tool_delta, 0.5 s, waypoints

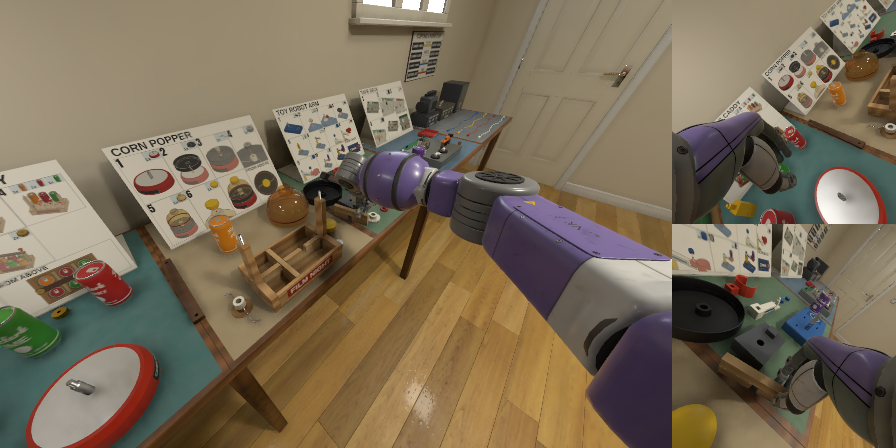R 81 443 579, 0 100 0, 52 0 85, 9, tips 15 32 125, 24 56 126, 6 57 126, -10 40 66. L -430 218 111, 0 100 0, 39 0 -92, 23, tips 15 -28 125, 23 -66 125, 6 -66 125, -10 -40 66. Base. Head -23 40. Camera 486, 0 65 76, 100 0 0

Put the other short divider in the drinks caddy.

R500500464500500500491t501515495i498492497m500494497r500500495 L500500500500500500501t500500500r500500500 B500500500
